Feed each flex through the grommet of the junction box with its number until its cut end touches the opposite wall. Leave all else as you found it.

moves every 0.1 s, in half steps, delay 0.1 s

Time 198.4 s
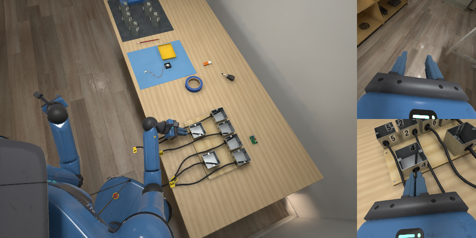C565 R525748348578562504508496400007e485732269 L352721379447557562576500565048e389738281

R512502499
R514502498
R514504498
R512504499
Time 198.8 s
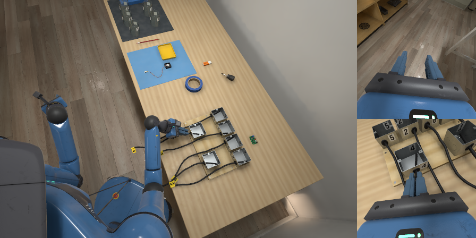C565 R526748348578563504508496400007e485732269 L352721379447557562576500565048e389738281

hold
R506500498499500498510
R504500499
R504500499501500498511
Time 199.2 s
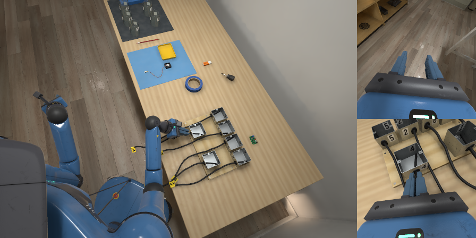C565 R527748348578563504508496400007e485732269 L352721379447557562576500565048e389738281

hold
R501500498
hold
hold
